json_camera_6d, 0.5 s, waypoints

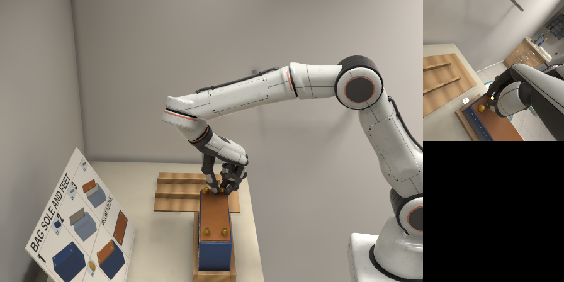R 27 130 1360, -5 89 45, 90 -16 41, 7, tips 22 53 176, 35 81 177, 8 81 178, -14 59 80, -31 59 73. Base. Camera 862, 4 -89 -45
{"arm": {"position": [0.027, 0.130, 1.360], "rotation": [-0.433, -0.425, 0.795, 0.900, -0.159, 0.406], "gripper": 0.007, "thumb": [0.022, 0.053, 0.176], "index": [0.035, 0.081, 0.177], "middle": [0.008, 0.081, 0.178], "ring": [-0.014, 0.059, 0.080], "little": [-0.031, 0.059, 0.073]}, "base": [0.000, 0.000, 0.000]}

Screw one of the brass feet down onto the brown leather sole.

{"arm": {"position": [0.028, 0.130, 1.358], "rotation": [-0.995, -0.080, 0.054, 0.085, -0.448, 0.890], "gripper": 0.012, "thumb": [0.022, 0.051, 0.175], "index": [0.035, 0.083, 0.177], "middle": [0.008, 0.084, 0.178], "ring": [-0.015, 0.059, 0.080], "little": [-0.030, 0.059, 0.073]}, "base": [0.000, 0.000, 0.000]}
